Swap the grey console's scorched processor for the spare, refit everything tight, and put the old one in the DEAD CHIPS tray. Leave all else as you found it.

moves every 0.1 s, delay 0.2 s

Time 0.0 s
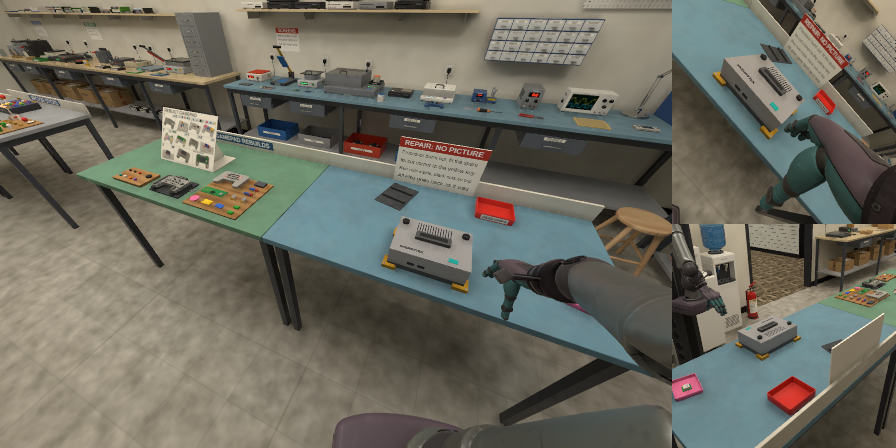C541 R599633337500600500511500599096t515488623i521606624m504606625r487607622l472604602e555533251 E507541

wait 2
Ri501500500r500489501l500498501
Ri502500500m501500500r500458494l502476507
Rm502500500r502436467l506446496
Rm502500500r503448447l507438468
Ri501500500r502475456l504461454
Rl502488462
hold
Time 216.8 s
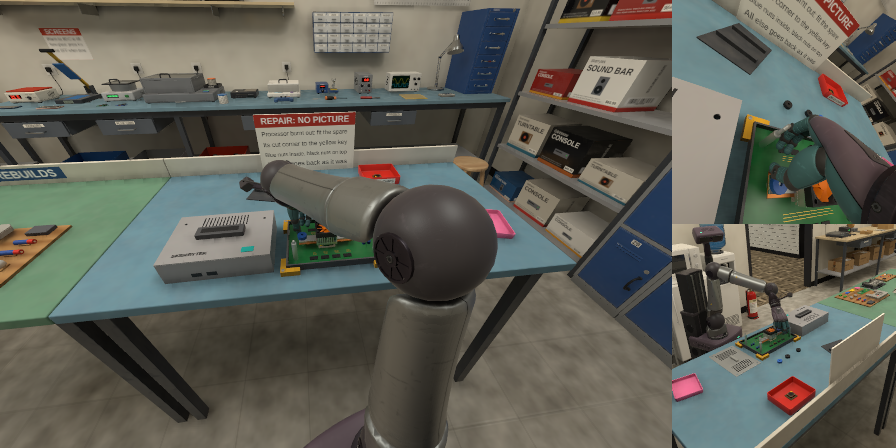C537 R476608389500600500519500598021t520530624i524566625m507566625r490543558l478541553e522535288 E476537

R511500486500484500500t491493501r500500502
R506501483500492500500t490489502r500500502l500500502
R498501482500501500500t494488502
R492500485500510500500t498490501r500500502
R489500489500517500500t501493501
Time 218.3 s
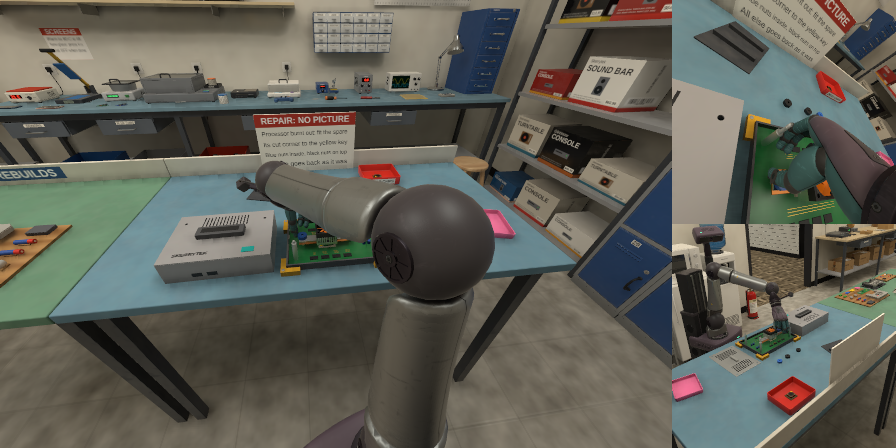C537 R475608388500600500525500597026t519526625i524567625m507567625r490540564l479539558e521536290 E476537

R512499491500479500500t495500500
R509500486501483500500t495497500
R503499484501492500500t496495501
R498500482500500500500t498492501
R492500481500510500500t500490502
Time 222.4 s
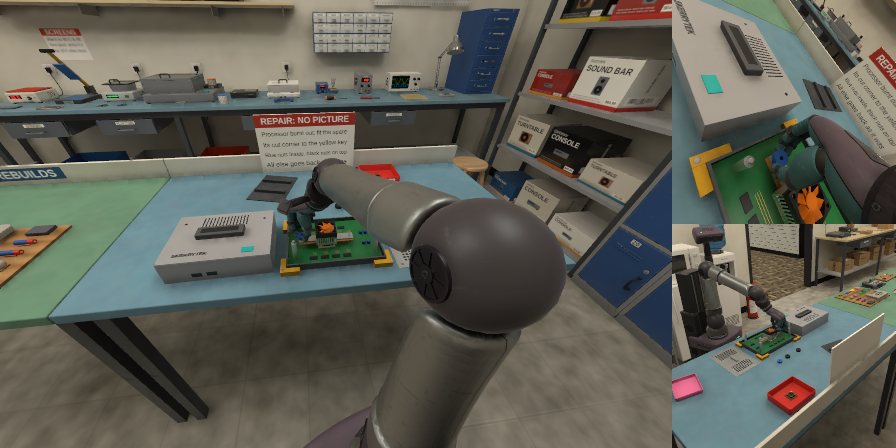C537 R476608380501600499432501573017t517529624i524561626m506562625r490542556l478542551e528534282 E476537

Rt500496500i500505500m500505500
R501496499t499491500i500511500m500509500r500500503l501498502
R501483499t499493500i499509500m500507500r500499504l501498506
R502468500500501500500t499496500i499505500r500499507l500499504
R509458510500504500500l500499503
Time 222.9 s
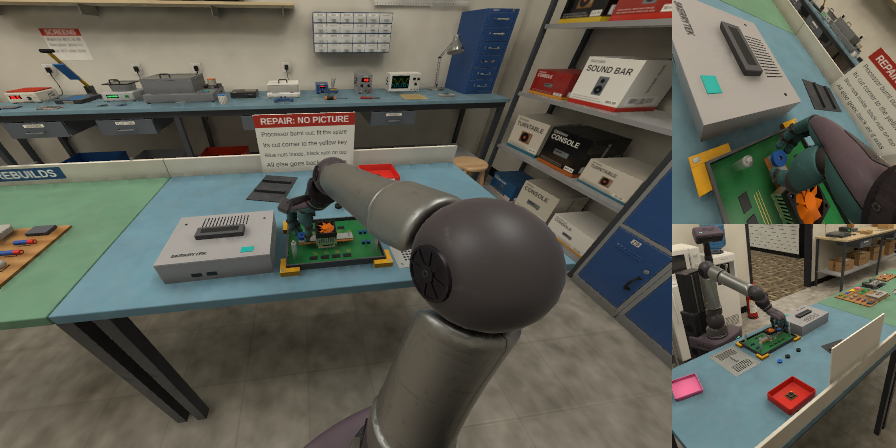C537 R476607380501600499432501573035t516521625i524572626m507571625r490541559l479540553e527534282 E476537

R518459523500508500500t500501500r500500504l500500502
R530472540500513501500r500500502
R540488552500516501500r500500502l500500502
R546502560500519501500
R549510563501520500500l500500502e515513545
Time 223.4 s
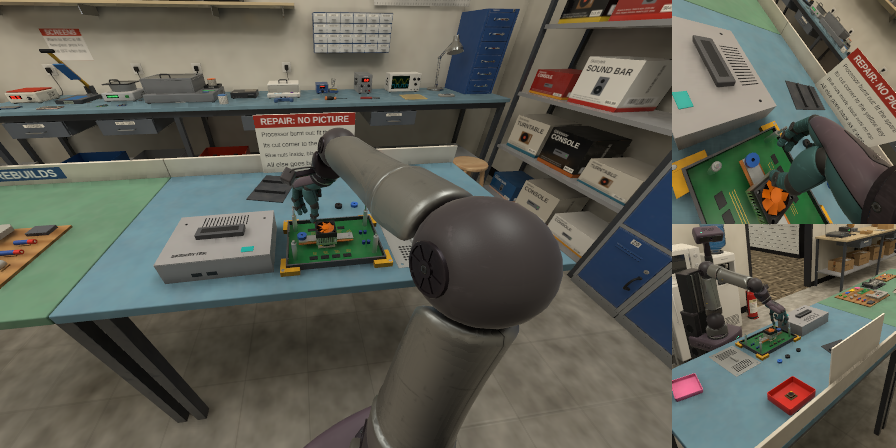C537 R483594390500600499441501580036t515521625i524572626m507573625r490540565l478539558e529535286 E476537

R549515564501521500500l501500501
R549518564501521500500l501500501
R548521563501520500500
R547523561501520500500
R543526555501518500500
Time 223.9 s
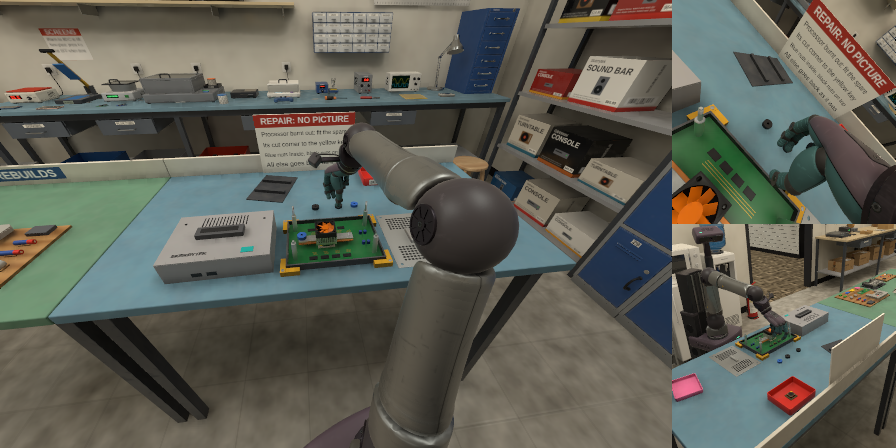C537 R502600415499600499465501594036t515521625i524572626m507573625r490540566l479539559e533541304 E476537

R537526547501516500500
R525519532501511500500
R514511517
R505503506
hold
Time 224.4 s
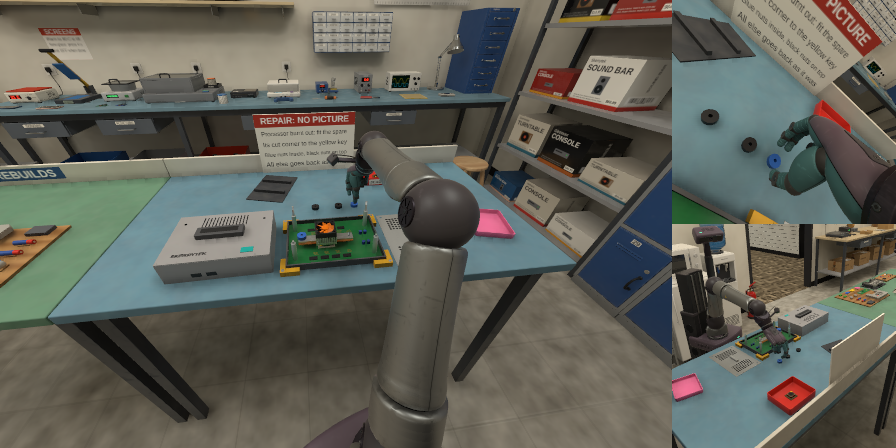C537 R515608432499600500483500599036t515521625i524572626m507573625r490540566l479539559e534549318 E476537

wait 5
R499499498
hold
hold
hold
hold
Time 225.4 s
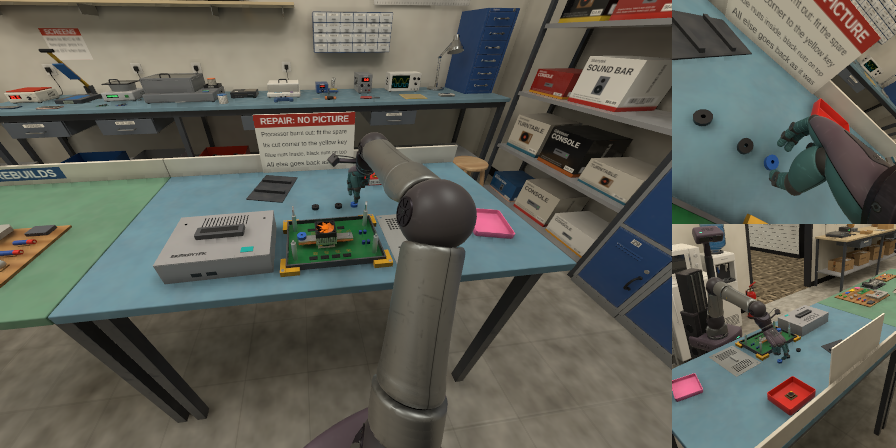C537 R515609432499600500484500599036t515521625i524572626m507573625r490540566l479539559e534549318 E476537

R500508499
R500516499500501500500
R500521498
R500519498t500506500i500494500m500495500
R500514498
R501510499i500494500m500495500
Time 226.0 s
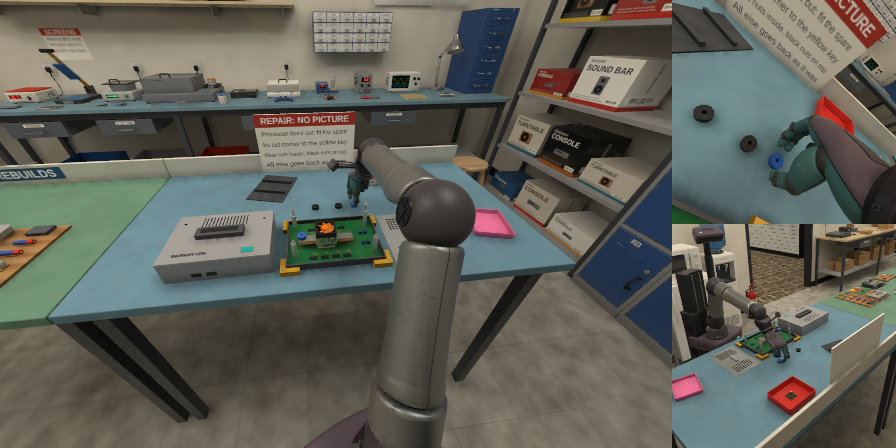C537 R515614432499600500485500599034t516522625i524571626m507572625r490540566l479539559e534549318 E476537

Rt499505500i500494500m500495500
Rt499505500i500494500m500495500
R500500499t500505500i500494500m500494500
Rt500501499i500498499m500499499
Rt500509497i499495498m500496498r500500499l500500499
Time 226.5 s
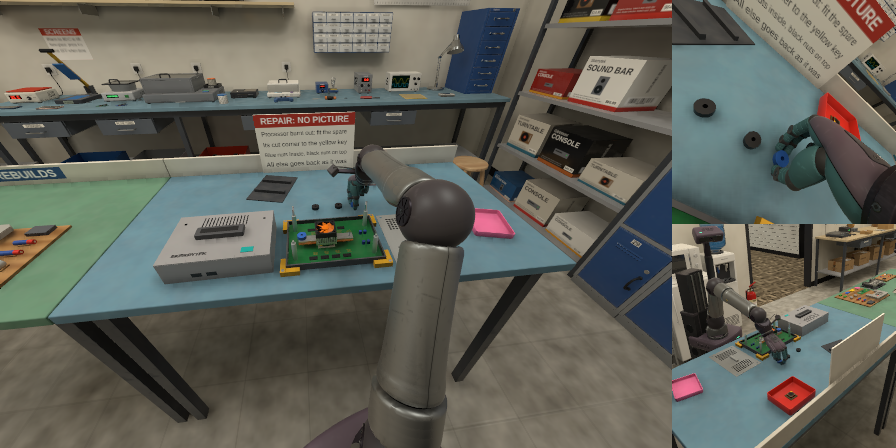C537 R515616432499600500485500599020t515528625i524562626m507564626r490540566l479539559e534549319 E476537

Rt501517494i499492497m499493496r500500497l500500497
Rt502523492i498490496m499490496
Rt502521493r500500497
Ri498490497r500500497l501501498
Rl501501498
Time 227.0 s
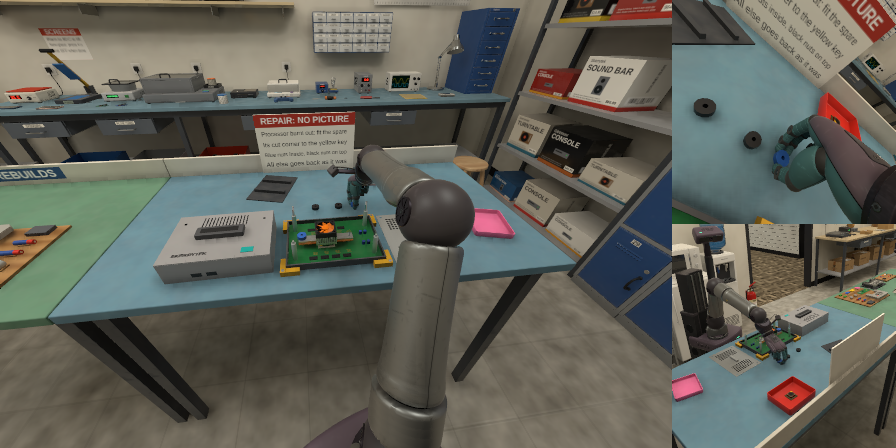C537 R515617432499600500485500599017t515531624i524561625m506564625r490540563l479539557e534549319 E476537

Rr500500497l501501498
Rr500501497l500500498
hold
Rr500501497l500500498
hold
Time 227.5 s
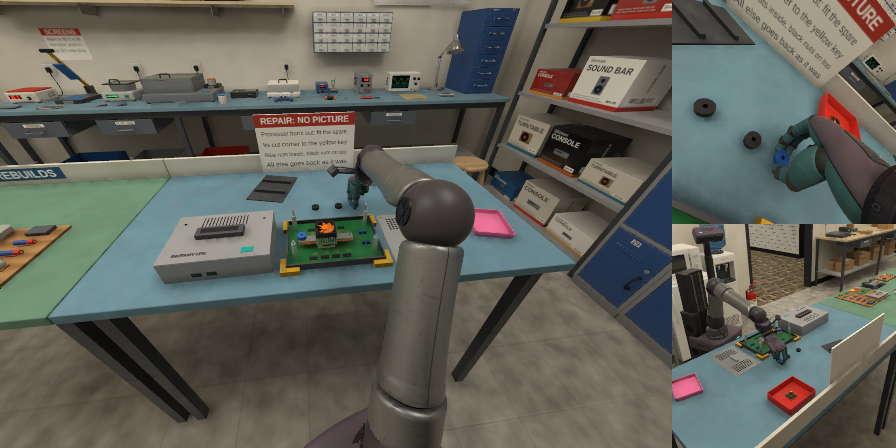C537 R515617432499600500485500599017t515531624i524561625m506563625r490541558l479540553e534549319 E476537

hold
R500486499r500501499l500501499
R500472497
R499453491500497500500
R498442481500494499500r499501499l500501499
R496440467500488499500
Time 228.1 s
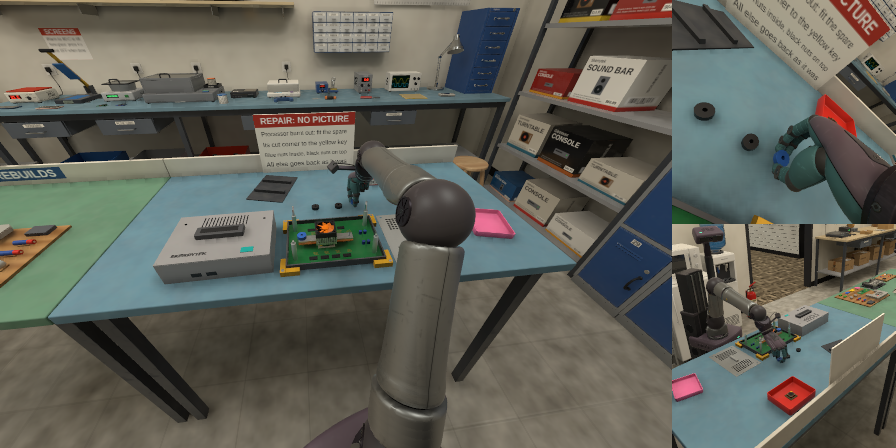C537 R514610432499600500484500599017t515531624i524561625m506563625r490542556l478541551e533548317 E476537

R494445454500483500500
R492458441500478500500
R491471433500475500500
R490486428500472500500
R490499426500472500500
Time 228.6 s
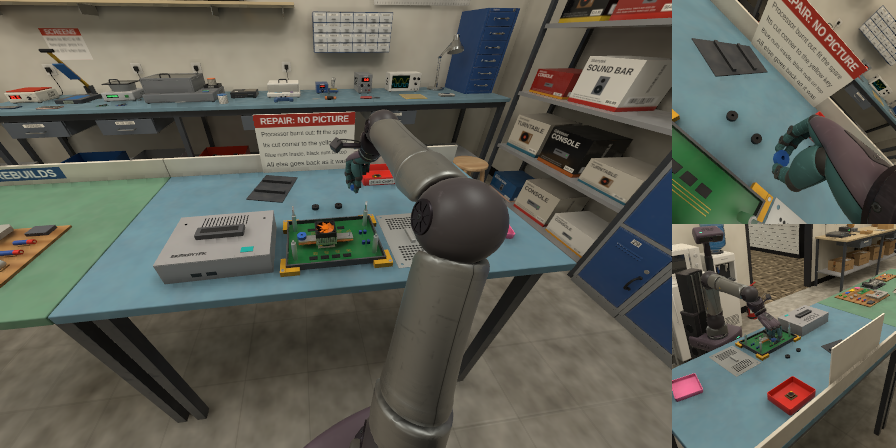C537 R512591415500600500463500593017t515531624i524561625m506563625r490542556l478542551e535540302 E476537

R490515428500472500500
R491528434499475500500
R493540449499480501500
R496544465499487501500
R498535481
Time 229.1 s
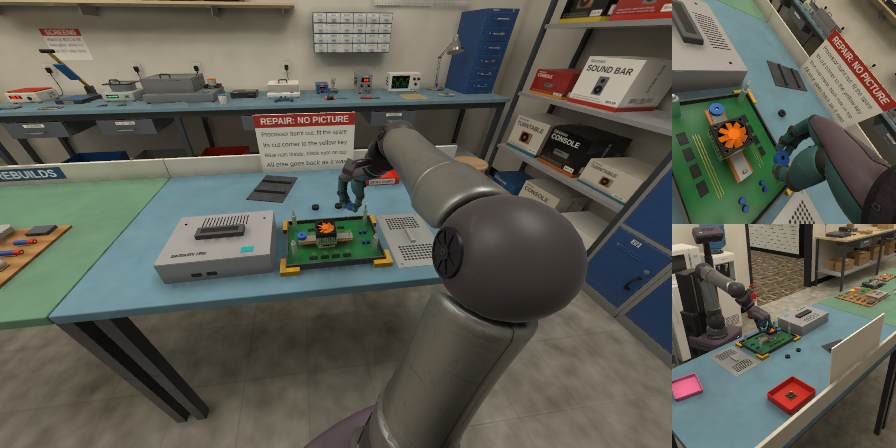C537 R509596389500600501433500574017t515531624i524561625m506563625r490542556l478542551e532535283 E476537

R500521491
R500508496500499500500
hold
R501500499
hold
